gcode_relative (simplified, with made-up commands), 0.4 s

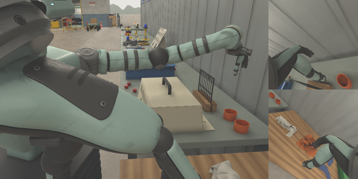R 469 -354 378, 0 0 -100, 96 29 0, 56, tips 13 5 104, 18 73 106, 3 74 105. L 715 500 263, 10 17 -98, -53 -83 -20, 75, tips 13 4 104, 18 -83 105, 4 -84 105. Base. Camera 511 -442 507, -28 89 -37, 95 30 -2

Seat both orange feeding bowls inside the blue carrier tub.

T1 G91 G1 X0.0 Y1.1 Z0.2 A0.0 B0.0 C0.0 S56.3
T2 G91 G1 X-0.2 Y0.6 Z-0.2 A0.0 B0.0 C0.0 S75.0
M100 (base) 2.0 -8.3 -0.2
